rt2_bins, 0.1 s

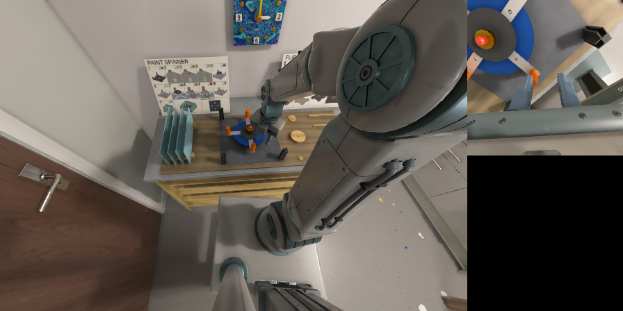R 384 53 146, 0 1 -100, -56 -83 0, 35. Base. Camera -9 154 660, 51 3 -86, 5 -100 0

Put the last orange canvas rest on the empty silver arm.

0 129 110 128 128 128 128 174 128 128 128
